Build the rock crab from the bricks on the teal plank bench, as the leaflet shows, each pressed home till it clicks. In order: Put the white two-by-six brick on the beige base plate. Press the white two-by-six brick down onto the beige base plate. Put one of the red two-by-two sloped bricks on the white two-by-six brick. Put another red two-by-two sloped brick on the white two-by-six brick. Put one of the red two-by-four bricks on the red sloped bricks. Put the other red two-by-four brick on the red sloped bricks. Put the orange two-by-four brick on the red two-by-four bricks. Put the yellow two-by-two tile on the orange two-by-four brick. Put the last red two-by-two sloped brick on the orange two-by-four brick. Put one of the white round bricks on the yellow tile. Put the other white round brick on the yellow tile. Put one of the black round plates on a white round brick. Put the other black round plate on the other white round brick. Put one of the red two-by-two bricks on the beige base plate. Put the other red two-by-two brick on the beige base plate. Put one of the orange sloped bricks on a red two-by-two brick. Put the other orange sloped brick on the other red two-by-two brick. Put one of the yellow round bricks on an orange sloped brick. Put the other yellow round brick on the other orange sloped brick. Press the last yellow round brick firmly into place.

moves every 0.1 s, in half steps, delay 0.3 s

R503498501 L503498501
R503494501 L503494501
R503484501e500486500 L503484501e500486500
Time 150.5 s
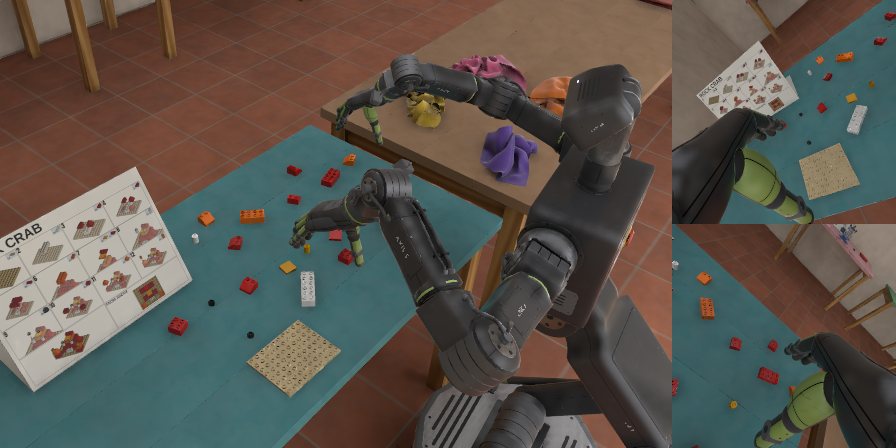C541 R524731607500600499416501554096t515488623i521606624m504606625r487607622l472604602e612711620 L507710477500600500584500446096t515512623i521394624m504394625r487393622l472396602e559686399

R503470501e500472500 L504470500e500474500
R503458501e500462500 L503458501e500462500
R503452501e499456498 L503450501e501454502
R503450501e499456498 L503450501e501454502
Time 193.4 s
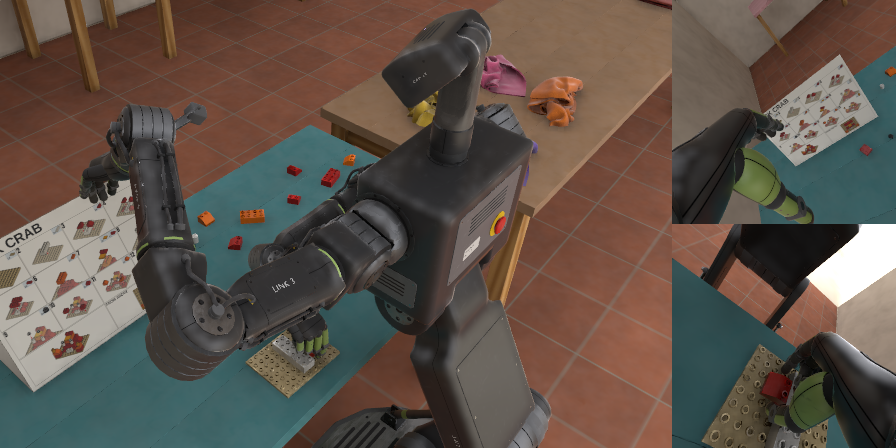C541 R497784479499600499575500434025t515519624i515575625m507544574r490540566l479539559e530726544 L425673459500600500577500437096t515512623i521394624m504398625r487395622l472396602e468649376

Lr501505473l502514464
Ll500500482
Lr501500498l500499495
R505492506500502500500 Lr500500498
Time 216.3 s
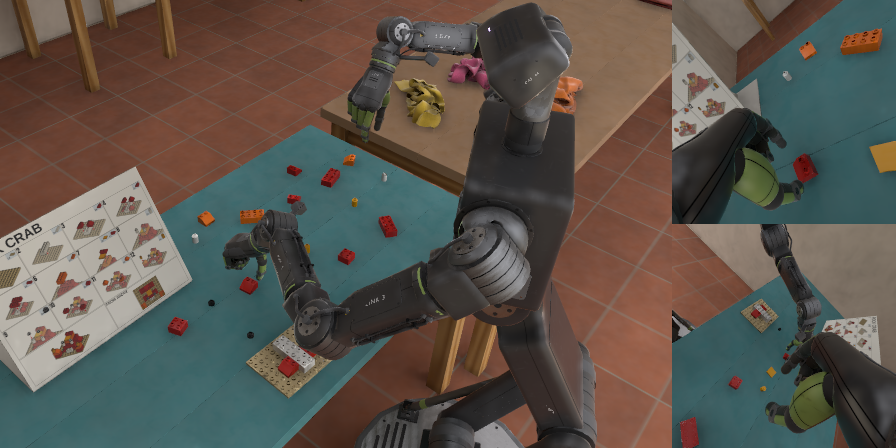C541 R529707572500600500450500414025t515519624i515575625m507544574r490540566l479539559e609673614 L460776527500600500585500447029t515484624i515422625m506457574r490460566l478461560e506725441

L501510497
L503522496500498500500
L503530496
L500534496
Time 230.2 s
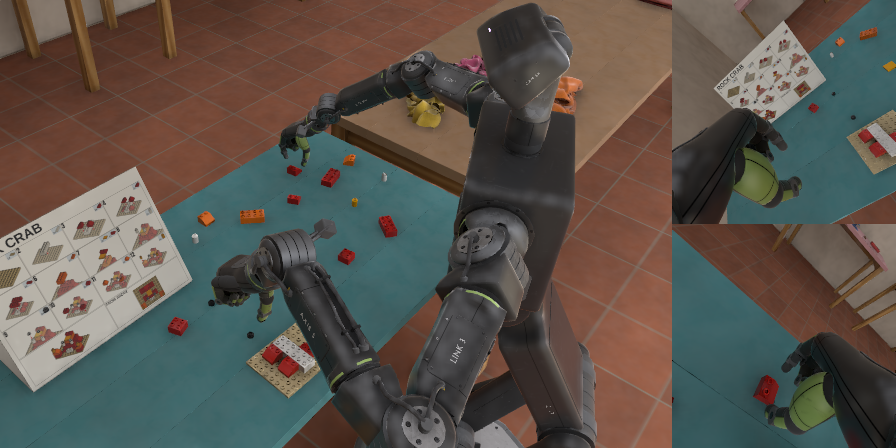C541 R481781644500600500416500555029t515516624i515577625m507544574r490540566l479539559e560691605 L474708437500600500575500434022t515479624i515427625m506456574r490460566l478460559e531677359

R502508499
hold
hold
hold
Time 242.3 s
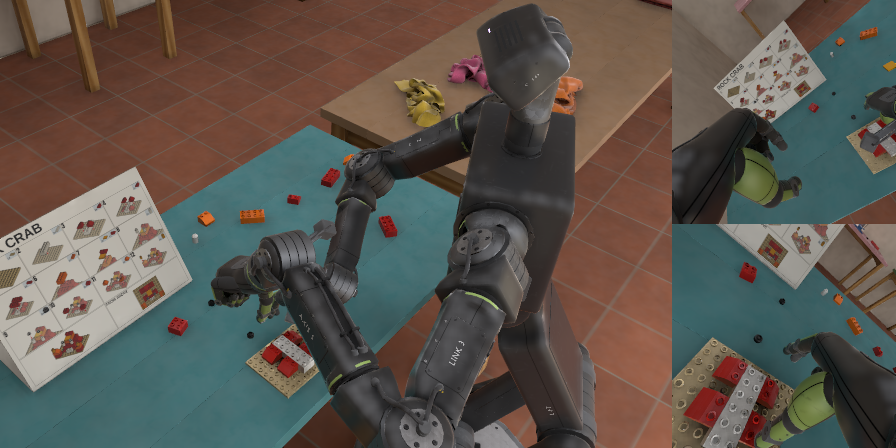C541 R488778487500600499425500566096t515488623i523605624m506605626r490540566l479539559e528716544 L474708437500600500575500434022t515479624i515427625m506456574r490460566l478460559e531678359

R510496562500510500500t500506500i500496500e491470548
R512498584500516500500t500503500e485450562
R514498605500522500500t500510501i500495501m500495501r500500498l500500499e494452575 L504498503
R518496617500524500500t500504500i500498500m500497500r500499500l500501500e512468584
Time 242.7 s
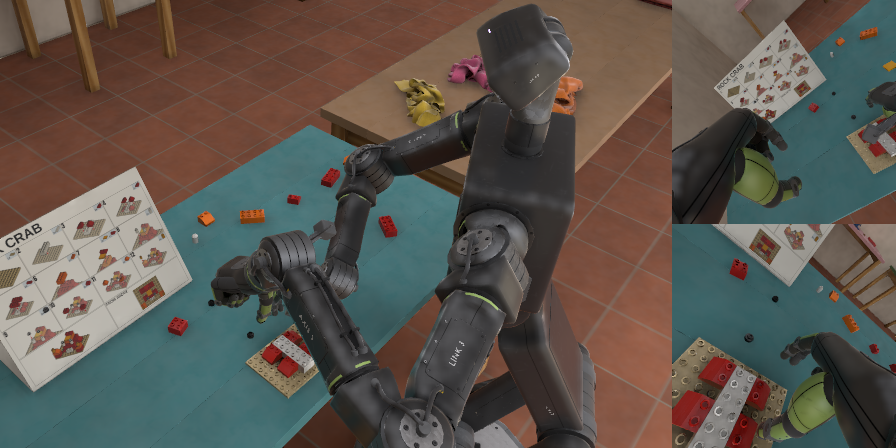C541 R489778495500600500428500569083t515498624i524596625m506595625r490540566l479539559e528713550 L474708437500600500575500434022t515479624i515427625m506456574r490460566l478460559e531678359

R518496621500528500500t500499500m500500501l500500501e513458581
R518498621499530498500m501502500r500500501l500500501e512448575
R517496620499532498500e524462573
R518496621502534499500m500501500
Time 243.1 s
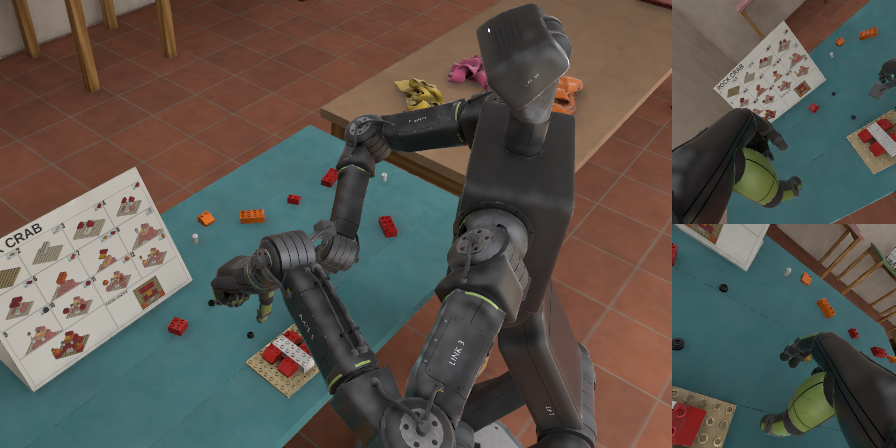C541 R492778516499600500439500580073t515504625i524593626m506591625r490540565l479539559e528706564 L474708437500600500575500434022t515479624i515427625m506456574r490460566l478460559e531678359

R518496621502534499500
R518496621500534500500
R518498621500536500500
R518498621500536500500
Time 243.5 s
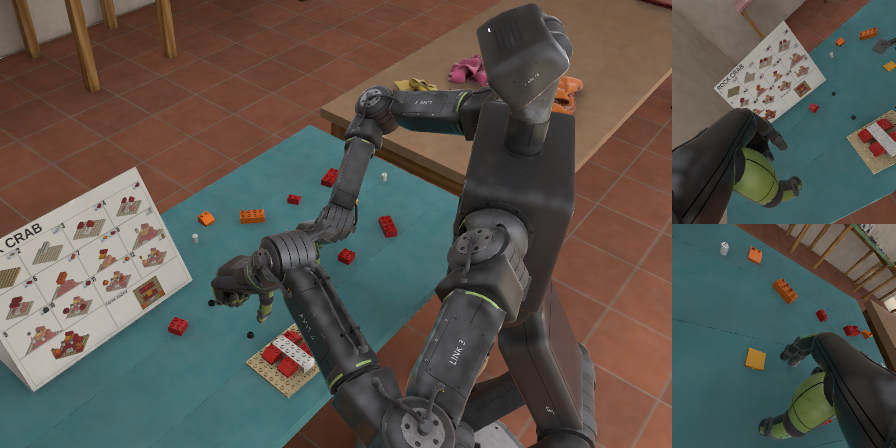C541 R496777546499600500464500593078t515500625i524594626m506593626r490540566l478539560e536697585 L474708437500600500575500434022t515479624i515427625m506456574r490460566l478460559e531677359

R517498620500534500500
R518496621502534499500
R516496622502534499500
R516496622500534500500
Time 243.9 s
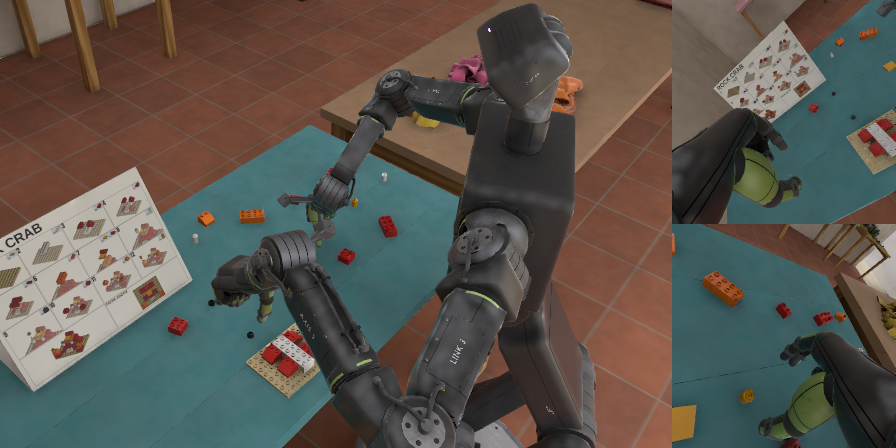C541 R499777572499600499490501599079t515500625i524594626m506594626r490540566l478539560e548694597 L474708437500600500575500434022t515479624i515427625m506456574r490460566l478460559e531677359

R518498621500532500500
R518498621500530500500
R517496620500530500500
R519496619500528500500
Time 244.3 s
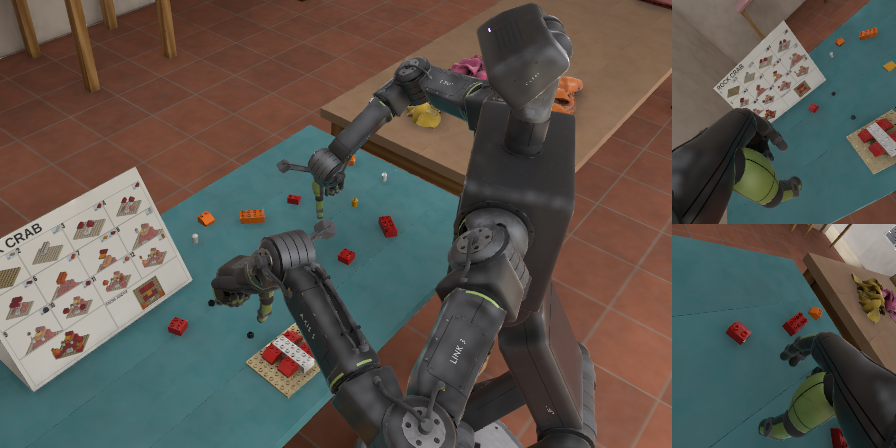C541 R502777596500600500513500599079t515500625i524594626m506594626r490540566l478539560e556691603 L474708437500600500575500434022t515479624i515427625m506456574r490460566l478460559e531677359

R517498606502522499500
R514498592502516499500
R511496569500512500500
R508496546501508502500
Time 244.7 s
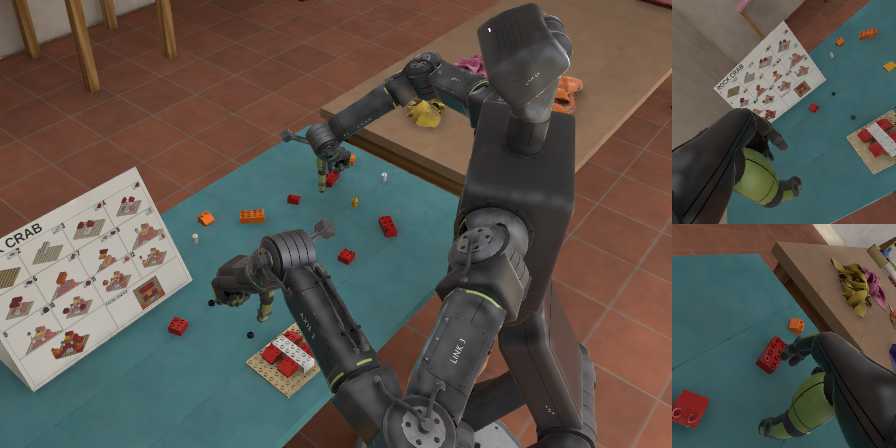C541 R506777622500600499534501594079t515500625i524594626m506594626r490540566l478539560e563690607 L474708437500600500575500434022t515479624i515427625m506456574r490460566l478460559e531677359

R504498521
R503498505
hold
hold
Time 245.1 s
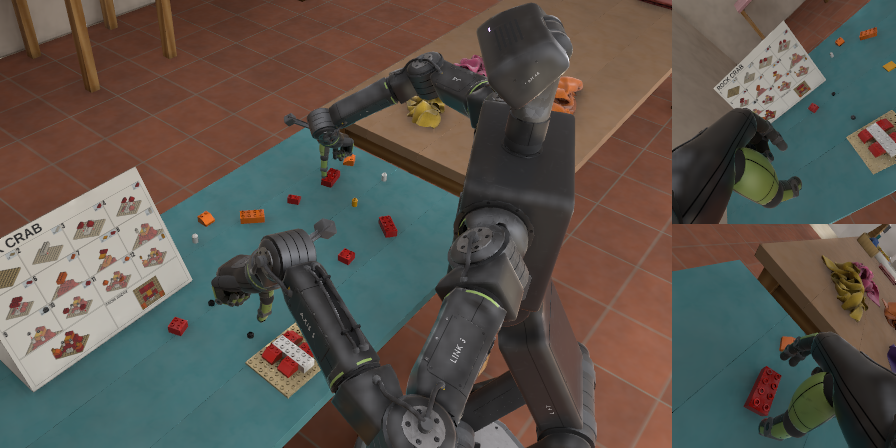C541 R508777636500600499541501591079t515500625i524594626m506594626r490540566l478539560e564690607 L474708437500600500575500434022t515479624i515427625m506456574r490460566l478460559e531677359

hold
hold
R501498497
R500498496
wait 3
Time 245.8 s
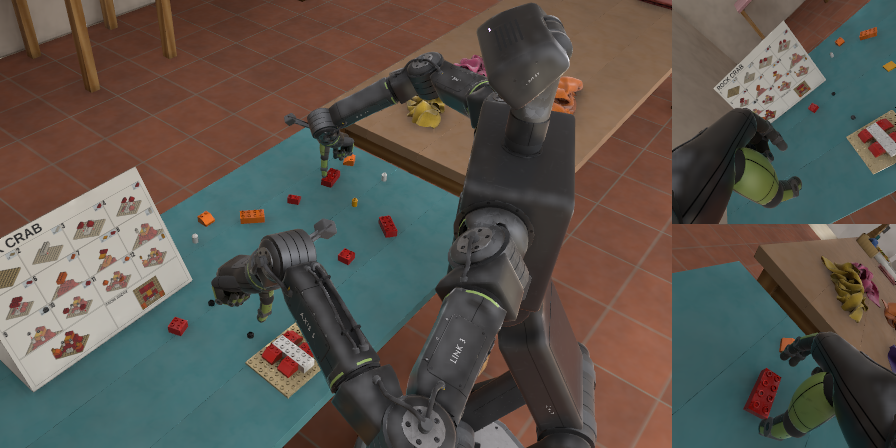C541 R508777636500600500541500591079t515500625i524594626m506594626r490540566l478539560e564690607 L474708437500600500575500434022t515479624i515427625m506456574r490460566l478460559e531677359

R503508501
R501518502502498499500
R501528502
R501532502500498500500
R502528499
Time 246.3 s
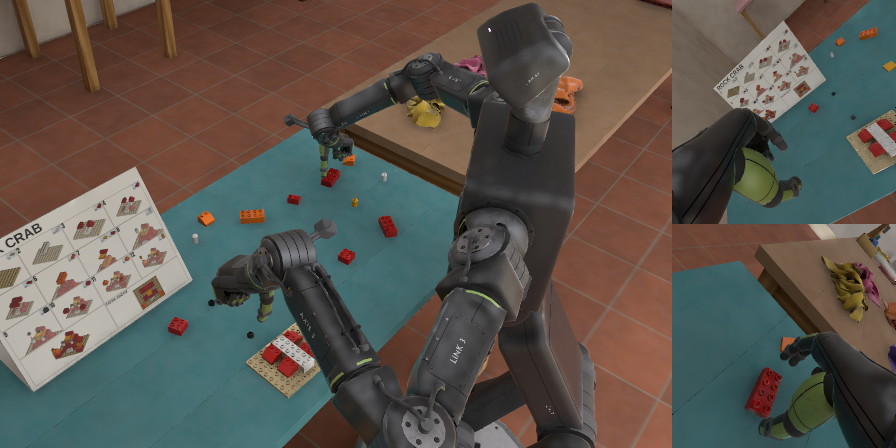C541 R508778636500600500541500591079t515500625i524594626m506594626r490540566l478539560e564690607 L474708437500600500575500434022t515479624i515427625m506456574r490460566l478460559e531677359

R502516499
R504508498
hold
hold
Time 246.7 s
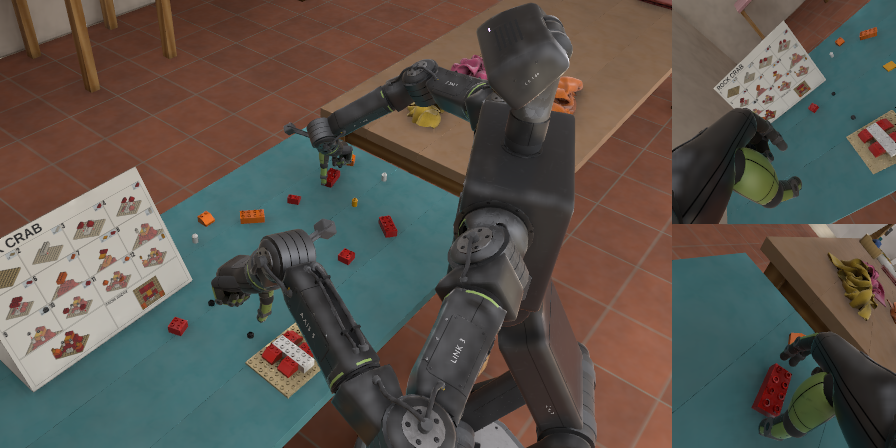C541 R507784636500600500540500592079t515500625i524594626m506594626r490540566l478539560e562694605 L474708437500600500575500434022t515479624i515427625m506456574r490460566l478460559e531677359

hold
Rt500504500i500496500m500495500
R500498500
Rt500504500i500496500
Rt500504500i500496500m500495500
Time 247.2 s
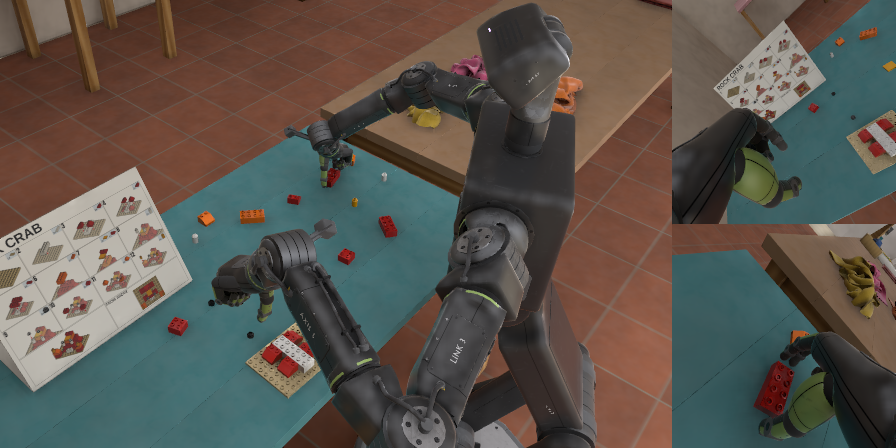C541 R508786636500600500540500592078t515500625i524593626m506594626r490540566l478539560e561695605 L474708437500600500575500434022t515479624i515427625m506456574r490460566l478460559e531677359

Rt500504500i500496500m500495500
Rt500504500i500496500m500495500
Rt500504500i500496500m500495500
Rt500504500i500496500m500495500
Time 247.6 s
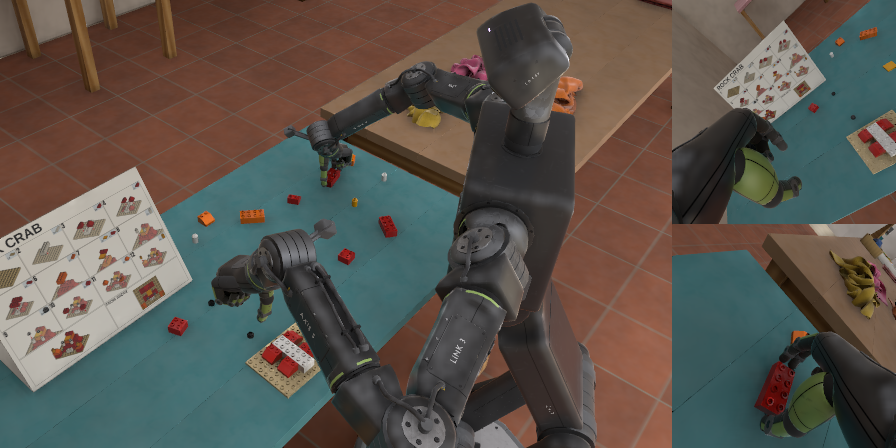C541 R507786636500600500540500592069t515504625i524589626m506588626r490540566l478539560e561695605 L474708437500600500575500434022t515479624i515427625m506456574r490460566l478460559e531677359

Rt500499500i500495500m500500499
Rt500501500i500501500m500499500
R502494499t500513500i500496500m500494499r500500499l501500499
R502478499t501527497i499490499m500488498r500500497l501500497
R502462495501498502500t502534494i499484498m500484496
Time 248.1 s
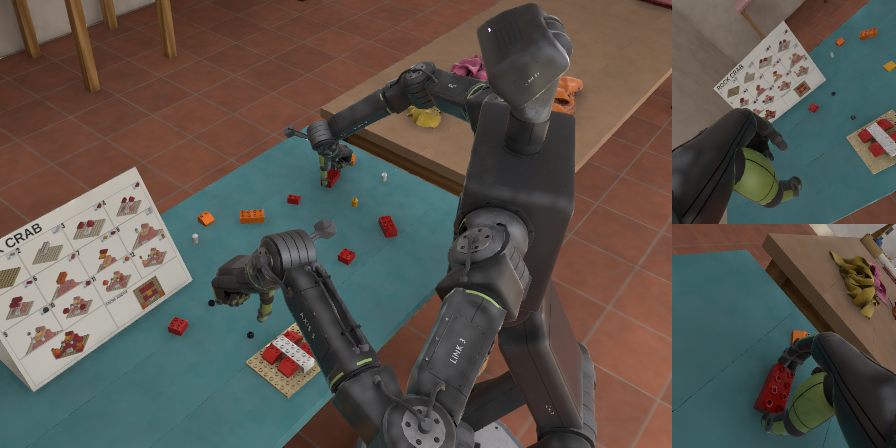C541 R508786636500600500540500592061t515507624i524583626m506583626r490540566l478539560e561695605 L474708437500600500575500434022t515479624i515427625m506456574r490460566l478460559e531677359

R499452467501488502500t502532494m500483496r500500497l501500497
R497450434500478500500t502532494i499483498m500481496r500500497l501500497
R495460403500466500500
R492470385500456500500r500500497l500500498
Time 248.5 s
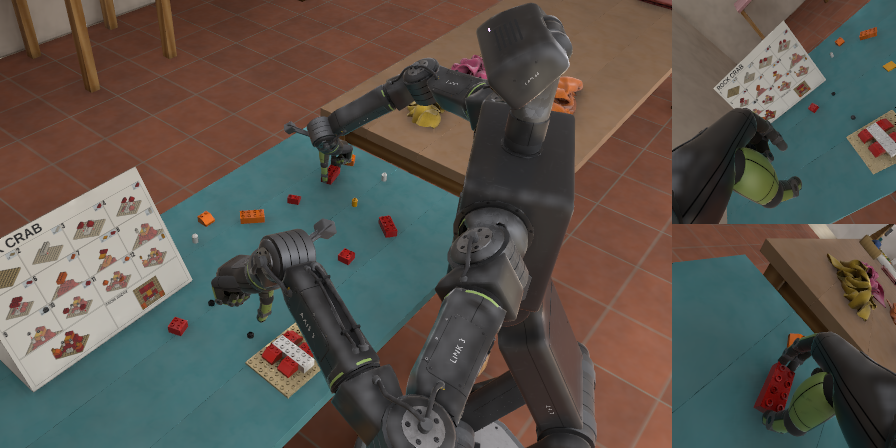C541 R507782636500600500539500592058t515510625i524583625m506583625r490540564l479539557e563692606 L474708437500600500575500434022t515479624i515427625m506456574r490460566l478460559e531677359

R489478375500448500500r500501497l500500498
R489482375499444498500
R491486374499440498500r500501498l500501498
R491486374498438501500
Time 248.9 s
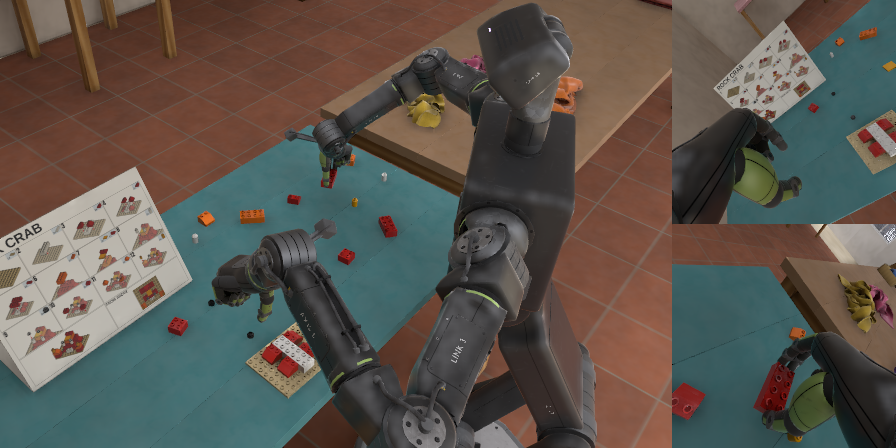C541 R506772613499600501511499599058t515510625i524582625m507582626r490540560l479539554e567687609 L474708437500600500575500434022t515479624i515427625m506456574r490460566l478460559e531677359

R492484376498436501500t503533494r500501498
R492484376500434500500
R491484374500432500500l500501499e461498482
R492486376499430498500r499501499e458494479
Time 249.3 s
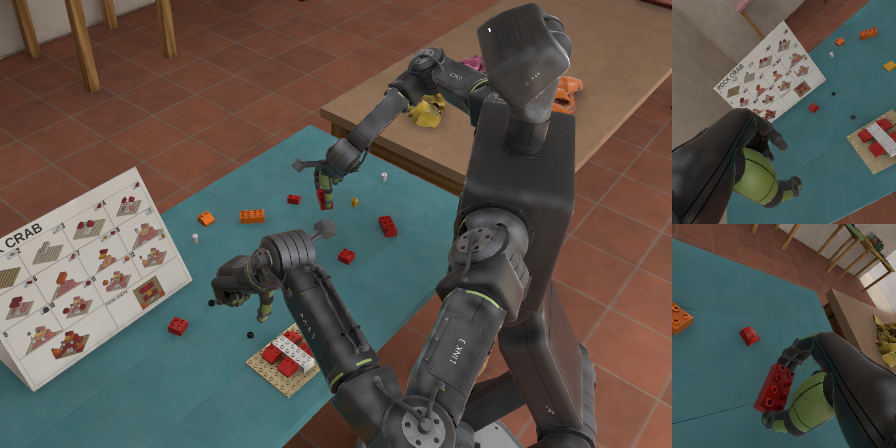C541 R503770589500600501471499596058t515510625i524582625m507582626r490541558l479540552e564687608 L474708437500600500575499434022t515479624i515427625m506456574r490460566l478460559e531677359

R490486377499428498500e456496476
R490484377498428501500e454494472
R493484378498430501500
R492484376500430500500
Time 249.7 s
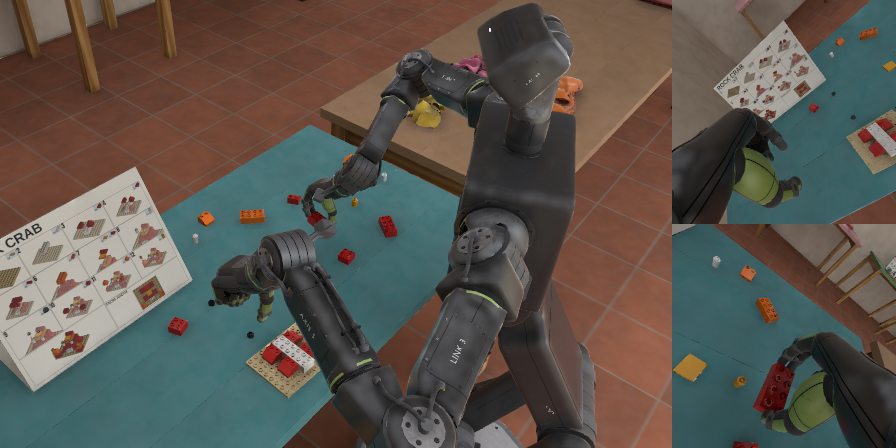C541 R501767561500600501427499568058t516510625i524582625m507582626r490542556l478541551e556687604 L474708437500600500575500434022t515479624i515427625m506456574r490460566l478460559e531677359

R492486376500430500500
R490484377498432501500
R491482378498434501500
R492482376500436500500
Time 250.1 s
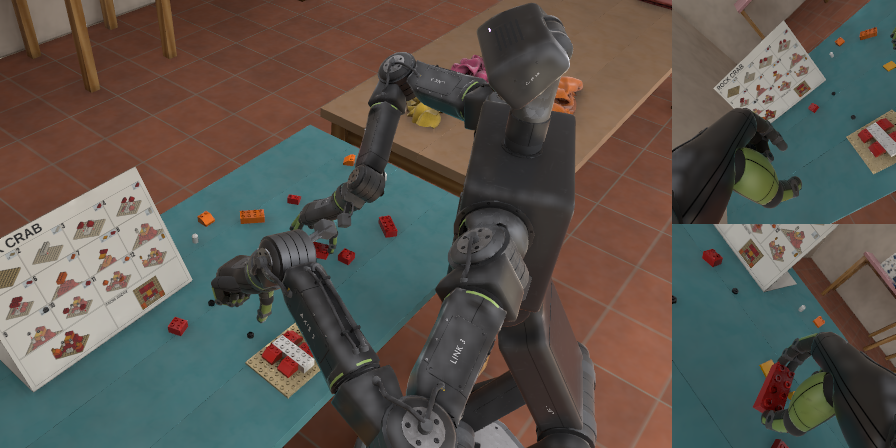C541 R499764533500600501402500521058t516510625i524582625m507582626r490542556l478541551e545686597 L474708437500600500575500434022t515479624i515427625m506456574r490460566l478460559e531677359

R491486378500440500500e441476425
R491490378497444499500e444472418
R491502378497448499500e452496412
R491516387500452500500e465524419
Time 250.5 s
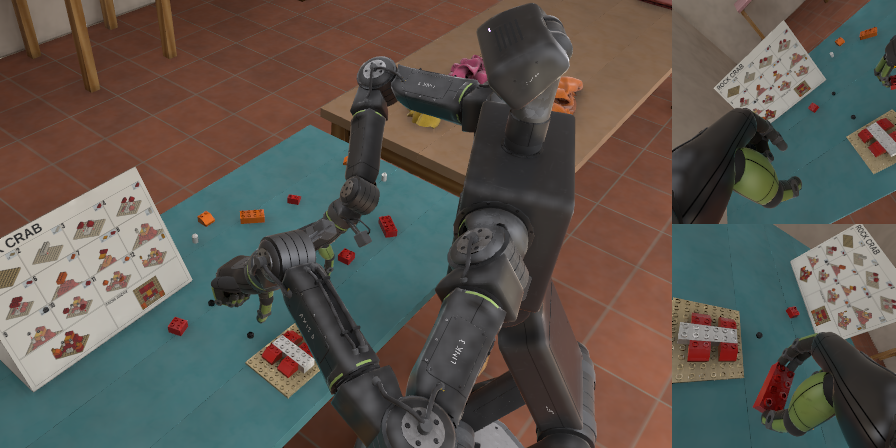C541 R496760506500600501405500470058t516510625i524582625m507582626r490542556l478541551e532683584 L474708437500600500575500434022t515479624i515427625m506456574r490460566l478460559e531677359

R494542420498460501500
R497562454498470501500e494548463
R499562485498482501500e505556484
R500548500e510548497
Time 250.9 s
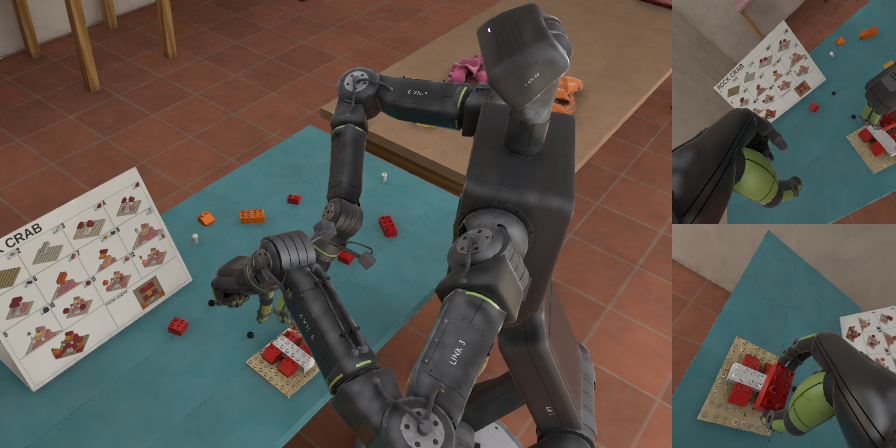C541 R494762479500600501424501434058t516510625i524582625m507582626r490542556l478541551e521682566 L474708437500600500575499434022t515479624i515427625m506456574r490460566l478460559e531677359

R502524504e506528499
R504506503500500500500e503508501
hold
hold
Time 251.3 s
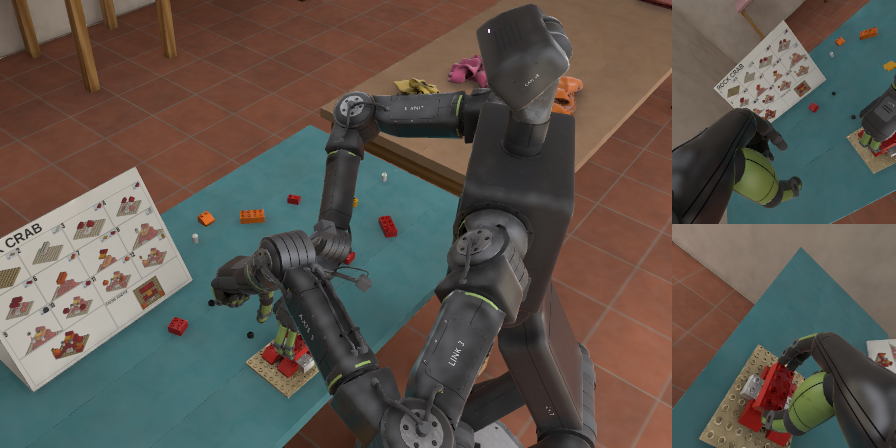C541 R493775473500600500436500424058t516510625i524582625m507582626r490542556l478541551e521693560 L474708437500600500575500434022t515479624i515427625m506456574r490460566l478460559e531678359

R501498502
hold
hold
R500498504
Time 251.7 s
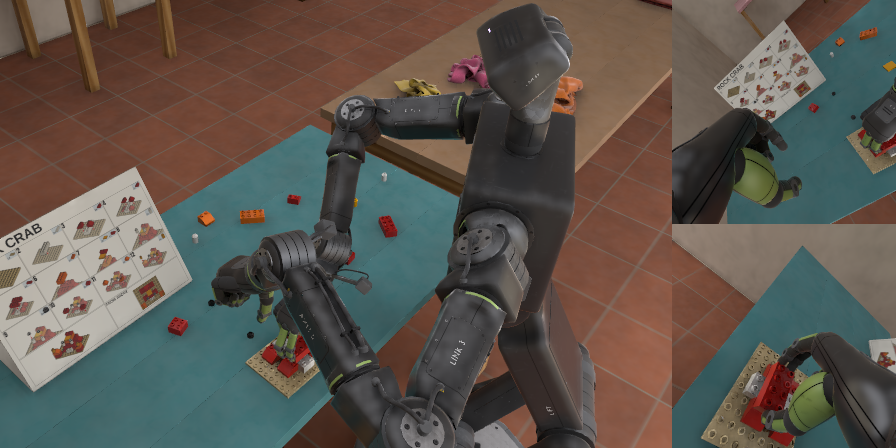C541 R493775473500600501436500423058t516510625i524582625m507582626r490542556l478541551e522693560 L474708437500600500575500434022t515479624i515427625m506456574r490460566l478460559e531677359

hold
hold
hold
R498502501
R496508500
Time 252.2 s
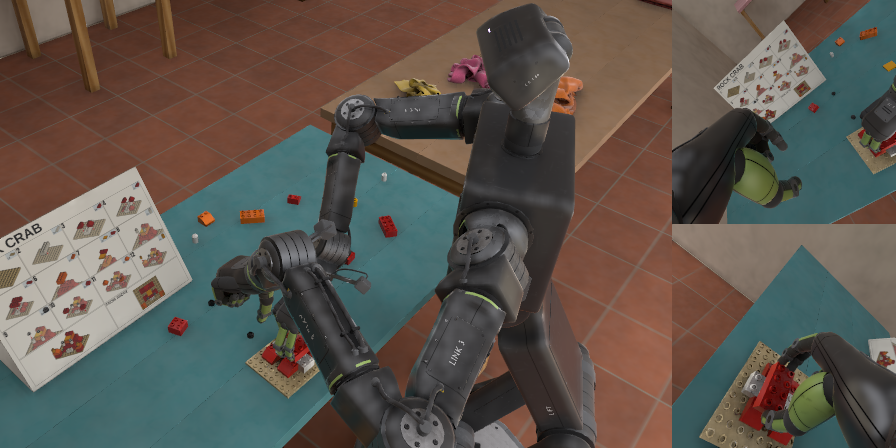C541 R493775474500600501436500423058t516510625i524582625m507582626r490542556l478541551e522693560 L474708437500600500575500434022t515479624i515427625m506456574r490460566l478460559e531677359

R498512501
R501512502
R501508502500502500500
R503506501
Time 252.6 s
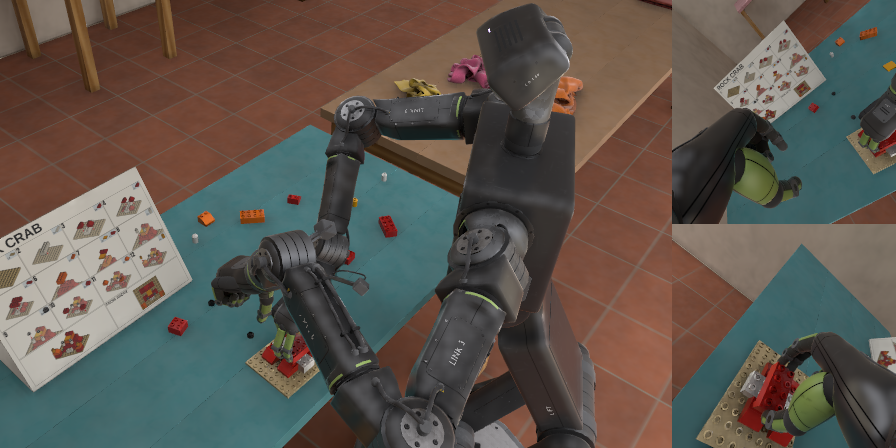C541 R492776473500600501436500423058t516510625i524582625m507582626r490542556l478541551e521693560 L474708437500600500575500434022t515479624i515427625m506456574r490460566l478460559e531677359

hold
hold
hold
hold
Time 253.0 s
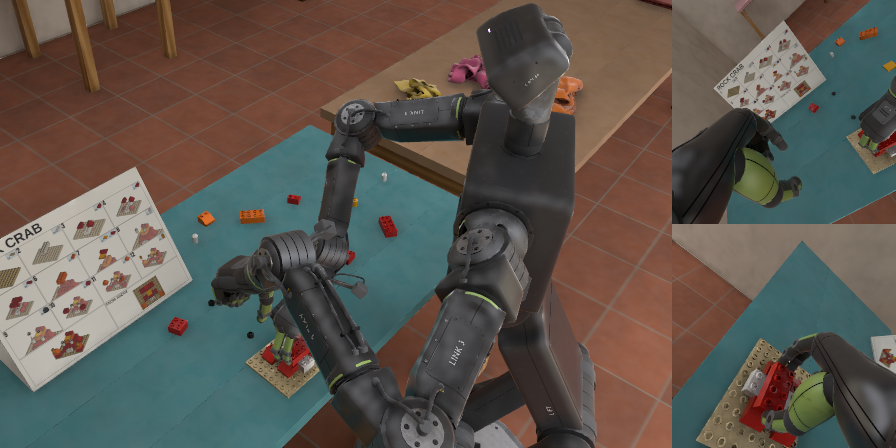C541 R492778474500600501435500424058t516510625i524582625m507582626r490542556l478541551e522695559 L474708437500600500575500434022t515479624i515427625m506456574r490460566l478460559e531677359

R504500500
hold
R504502500
hold
R504500500
hold
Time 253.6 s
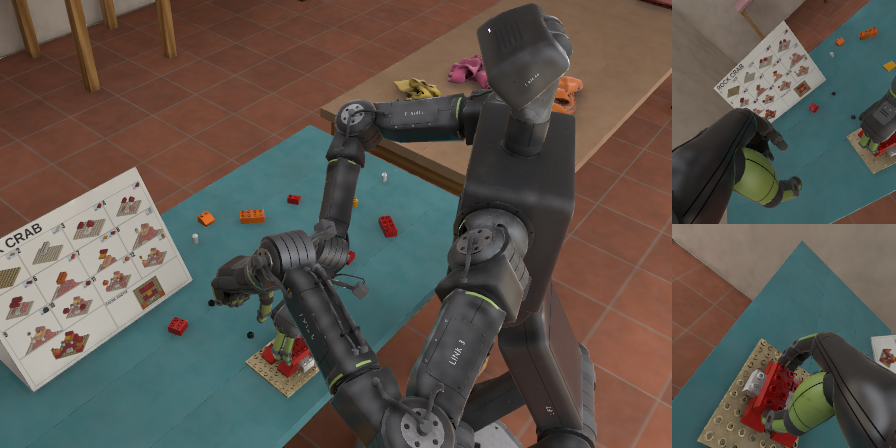C541 R492778473500600501435500424058t516509625i524582625m507582626r490542556l478541551e522695559 L474708437500600500575500434022t515479624i515427625m506456574r490460566l478460559e531677359

hold
R504502500
R505512502
R505524502
R506528503
R507530505
R507526505
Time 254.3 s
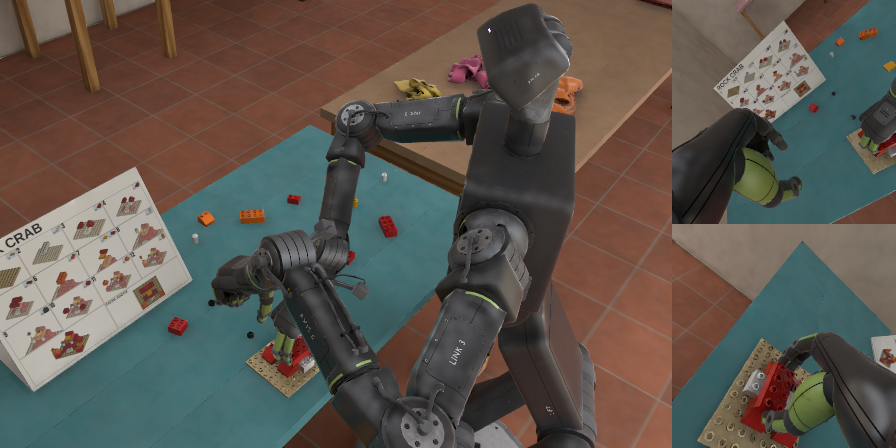C541 R492779473499600500435500424058t516509625i524582625m507581625r490542556l478541551e522696559 L474708437500600500575500434022t515479624i515427625m506456574r490460566l478460559e531677359

hold
R508524507
hold
hold
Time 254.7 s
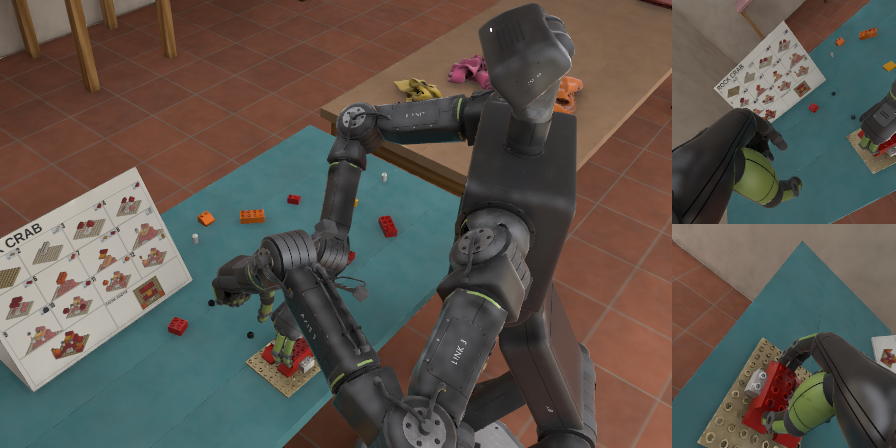C541 R492780473499600500435499424057t515509625i524581625m506581625r490542556l478541551e522697559 L474708437500600500575500434022t515479624i515427625m506456574r490460566l478460559e531678359

R501498502t501518499i499492500m500492499
R501496502500500500500t500501500i500500501m500499500
Rt500498500i500502500m500502500
Rt500496500i500504500m500504500
R504496503t500494500i500509499m500509500r500499502l500499502
R503492501m500509500r501497503l501497503
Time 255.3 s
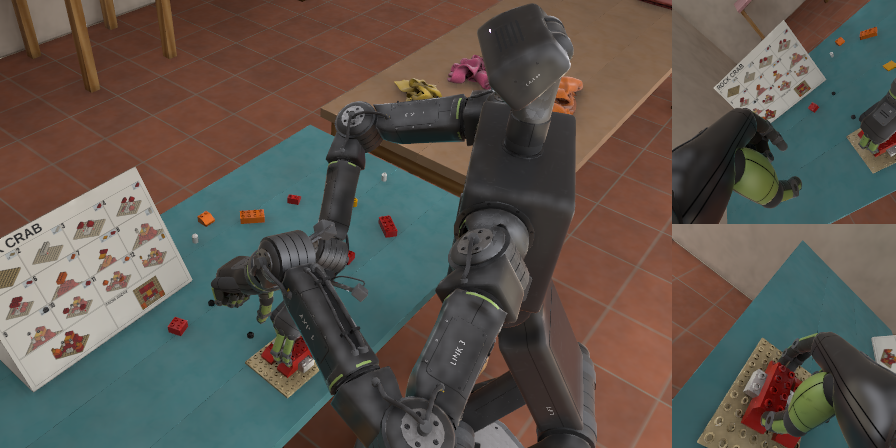C541 R492780473499600500435500424059t515507625i524582626m506581625r490542556l478541551e522696559 L473708437500600500575500434022t515479624i515427625m506456574r490460566l478460559e531678359

R501482502t500499500i500504500m500505500r500499506l501498505
R501472502
R501470502r500499503
R503474501r500500502l500500502
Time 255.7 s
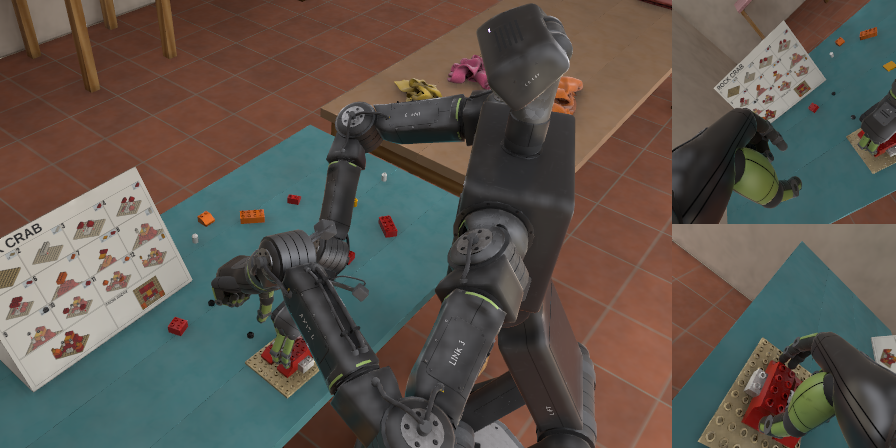C541 R492779473499600500435499424073t515502625i524590625m507590625r490541558l478540553e522696559 L474708437500600500575500434022t515479624i515427625m506456574r490460566l478460559e531677359

R503484501r500500502
Rr500501503l500500502
Rr500500502
Rr500500502l500500502
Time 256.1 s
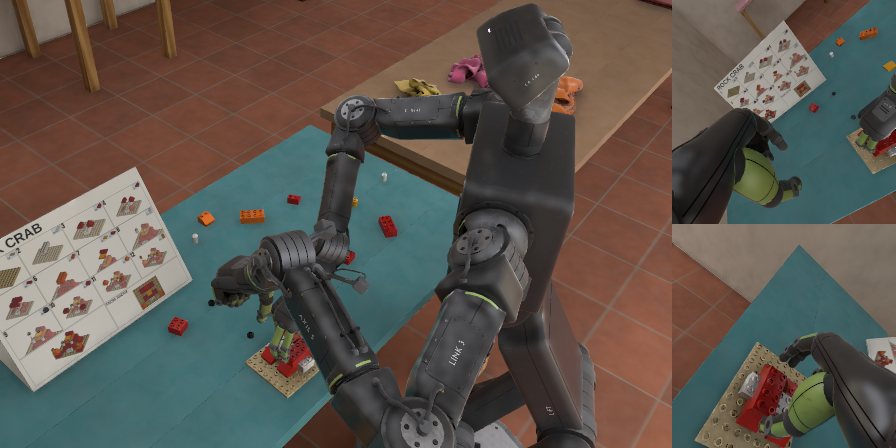C541 R492773473499600500435499424073t515503625i524590626m507591625r490540563l479539557e521692561 L474708437500600500575500434022t515479624i515427625m506456574r490460566l478460559e531677359

hold
hold
R504498500
hold
hold
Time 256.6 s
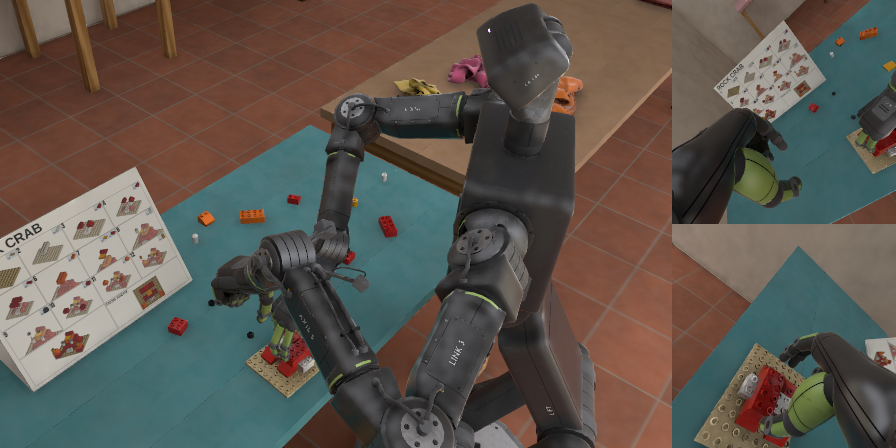C541 R492773473499600500435499424073t515503625i524590626m507591625r490540566l478539560e521692561 L474708437500600500575500434022t515479624i515427625m506456574r490460566l478460559e531677359

hold
R506488511500504500500t500510500i500489500m500488500
R512480523500512500500
R526484550500532500500t500510500i500489500m500489500
R539492575500552500500t500502500
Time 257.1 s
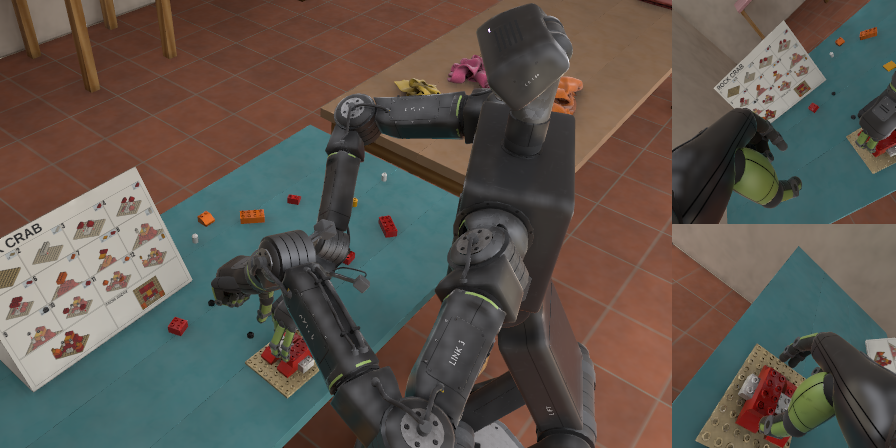C541 R492773473499600500435499424073t515503625i524590626m507591625r490540566l478539560e521692561 L474708437500600500575500434022t515479624i515427625m506456574r490460566l478460559e531677359

R542496586500566500500t500502500i500498500
R541500584500572500500t500503500
R538502573500566500500
R532502562500560500500t500503499i500498499m500498499r500500499l501500499
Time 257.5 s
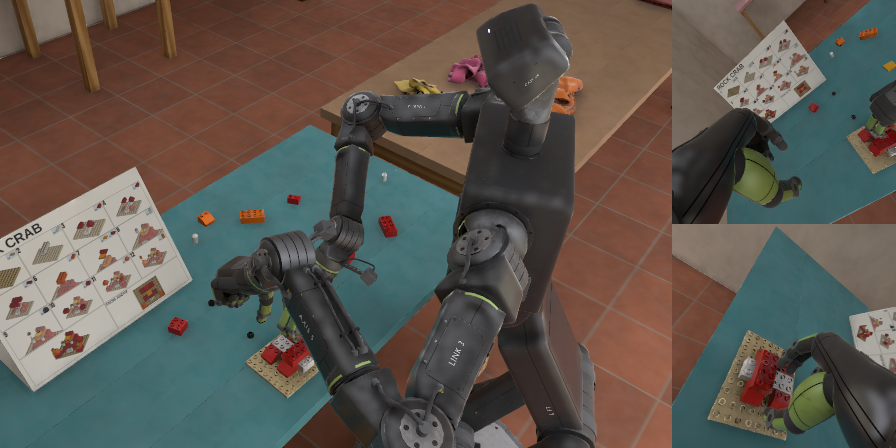C541 R497771483499600500419500441050t515513625i524578626m507578625r490540566l478539560e527696570 L474708437500600500575500434022t515479624i515427625m506456574r490460566l478460559e531677359

R531504565502566499500t500501500i500500499m499500500r500500499l501500500
R534506570502574499500i500501500m500501500r500500501e520528503
R538504573502578499500r500500501e501504497
R537504571500578500500e482482491
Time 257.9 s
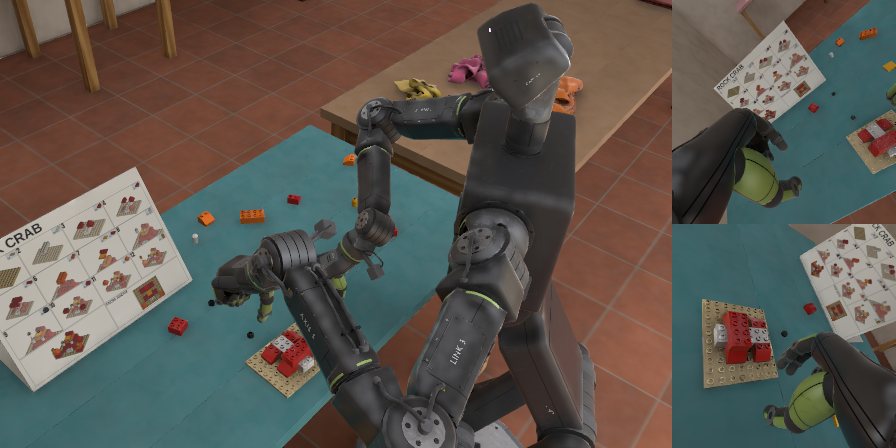C541 R505771499499600500401499487046t515516625i524577625m506577625r490540566l478539560e536705578 L474708437500600500575500434022t515479624i515427625m506456574r490460566l478460559e531677359

R533504568500578500500e477472490
R533504568502578499500e477470490
R533502568502578499500e478466493
R535504567502578499500e481466498
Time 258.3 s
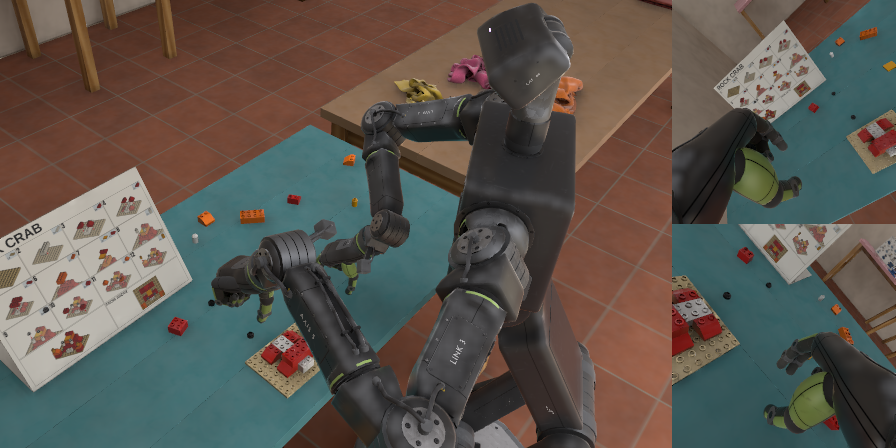C541 R512772514500600499410500543047t515516625i524578625m506578625r490540566l479539560e537707579 L474708437500600500575500434022t515479624i515427625m506456574r490460566l478460559e531677359

R533504568501578497500e487462505
R533504568501578497500e493460513
R533502568502578499500e506470524
R534502570502580499500e519478537
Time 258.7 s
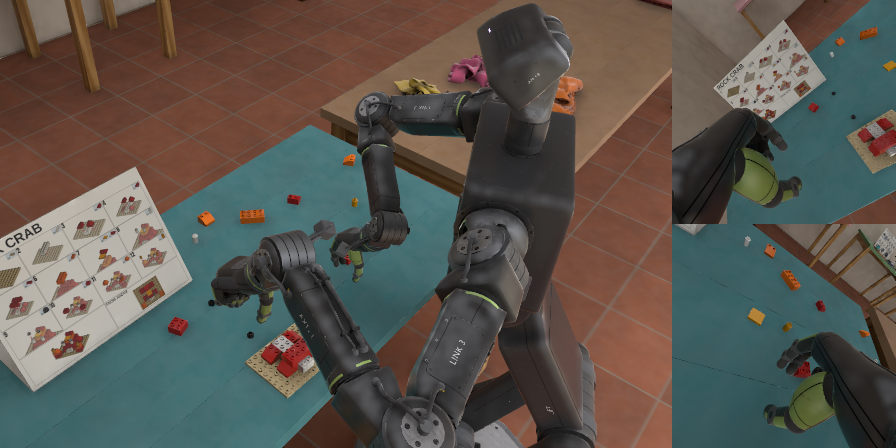C541 R519773529499600500448500586047t515516625i524578625m506578625r490540566l479539560e533700579 L474708437500600500575500434022t515479624i515427625m506456574r490460566l478460559e531678359

R537502571499580498500e536488549
R535502572499578498500
R537504576500578500500
R539504579500578500500
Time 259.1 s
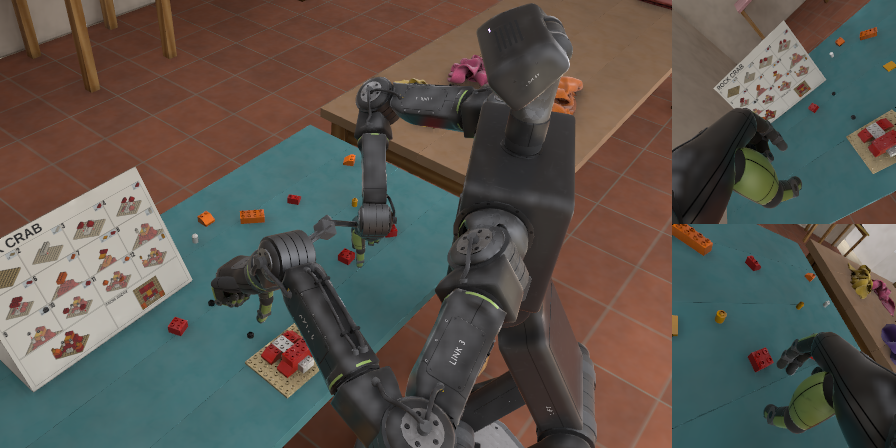C541 R526774544500600500505500600047t515516625i524578625m506578625r490540566l479539560e535694584 L474708437500600500575500434022t515479624i515427625m506456574r490460566l478460559e531678359

R542504582500578500500
R543504583500576500500
R541504584500570500500
R539504579500560500500
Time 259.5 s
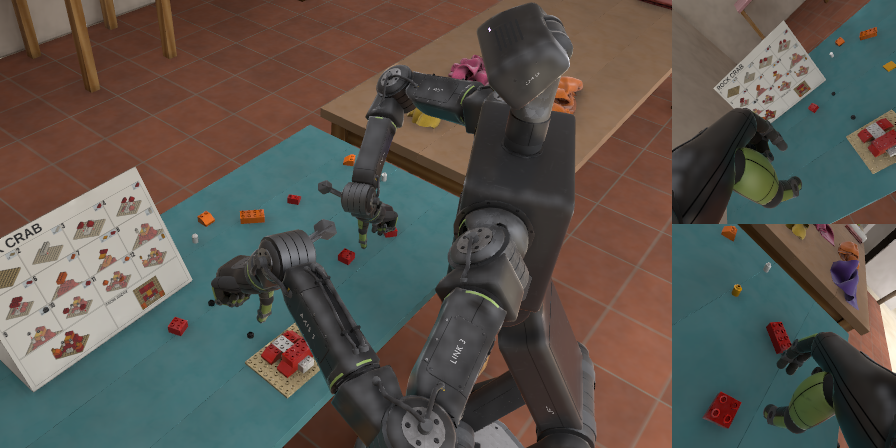C541 R534775560500600500561500580047t515516625i524578625m506578625r490540566l479539560e548693598 L474708437500600500575500434022t515479624i515427625m506456574r490460566l478460559e531677359

R532504562500544500500
R522502543500528500500
R511500521500514500500
hold
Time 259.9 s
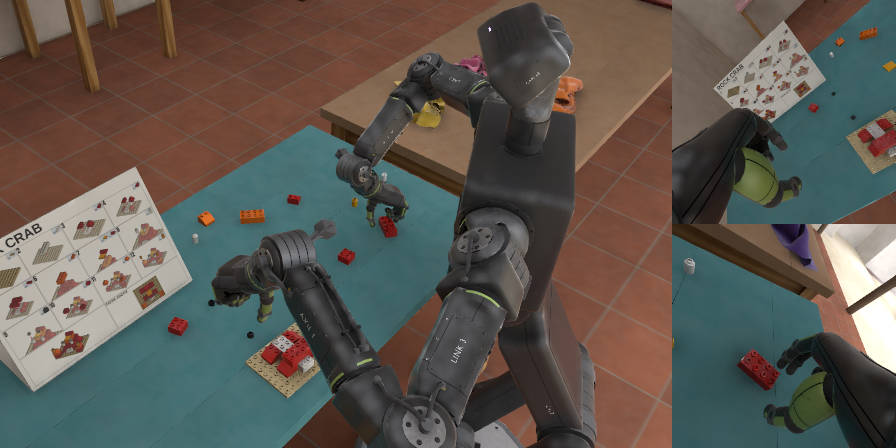C541 R543776578500600500593500537047t515516625i524578625m506578625r490540566l479539560e567690608 L474708437500600500575500434022t515479624i515427625m506456574r490460566l478460559e531677359

hold
R502498499
hold
R504508503500498500500
